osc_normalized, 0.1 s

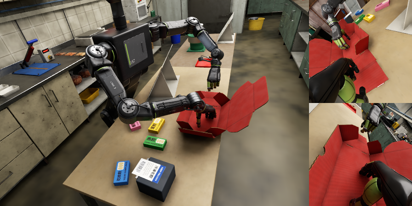R 480 23 797, 2 1 -100, 13 99 1, 74, tips 14 -1 124, 20 86 125, 4 90 125, -13 92 122, -28 93 108. L 403 305 822, -2 4 -100, -21 98 4, 26, tips 16 -18 106, 16 -76 107, 6 -43 75, -10 -40 66, -22 -39 59. Base. Camera 782 -685 1455, -55 62 -56, 80 59 -14

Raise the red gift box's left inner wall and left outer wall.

[0.000, 0.000, 0.000, 0.000, 0.000, 0.000, -0.47, 0.000, 0.000, 0.000, 0.000, 0.000, 0.000, 0.000, 0.000, 0.000, 0.000, 0.000, 0.000, 0.000, 0.000, 0.000, -0.005, 0.042, -0.082, -0.063, -0.019, 0.001, 0.45, 0.000, 0.000, 0.000, 0.000, 0.000, 0.000, 0.000, 0.000, 0.000, 0.000, 0.000, 0.000, 0.000, 0.000, 0.000, 0.000, 0.000, 0.000]
